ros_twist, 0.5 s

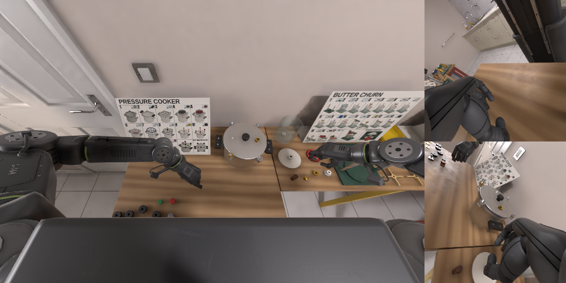R 335 -394 203, 0 0 -100, 65 76 0, 8, tips 15 25 91, 14 54 92, 5 36 62, -8 33 55, -18 33 50. L 285 81 111, 0 0 -100, 50 87 0, 20, tips 14 -17 90, 14 -62 91, 5 -36 62, -9 -34 55, -18 -33 50. Base. Head 0 58. Camera 122 -2 695, 53 0 -85, 0 -100 0

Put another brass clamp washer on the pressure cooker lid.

right_twist: {linear: {x: 0.000, y: 0.001, z: 0.000}, angular: {x: 0.00, y: 0.00, z: 0.00}}
right_gripper: {position: 0.008}
right_thumb: {thumb_x: 0.000, thumb_y: 0.000, thumb_z: 0.000}
right_index: {index_x: 0.000, index_y: 0.000, index_z: 0.000}
right_middle: {middle_x: 0.000, middle_y: 0.000, middle_z: 0.000}
right_ring: {ring_x: 0.000, ring_y: 0.000, ring_z: 0.000}
right_little: {little_x: 0.000, little_y: 0.000, little_z: 0.000}
left_twist: {linear: {x: -0.131, y: 0.191, z: -0.061}, angular: {x: 0.00, y: 0.00, z: 0.00}}
left_gripper: {position: 0.020}
left_thumb: {thumb_x: 0.000, thumb_y: 0.000, thumb_z: 0.000}
left_index: {index_x: 0.000, index_y: 0.000, index_z: 0.000}
left_middle: {middle_x: 0.000, middle_y: 0.000, middle_z: 0.000}
left_ring: {ring_x: 0.000, ring_y: 0.000, ring_z: 0.000}
left_little: {little_x: 0.000, little_y: 0.000, little_z: 0.000}
cmd_vel: {linear: {x: 0.000, y: 0.000}, angular: {z: 0.000}}
head: {pan: 0.00, tilt: 0.00}
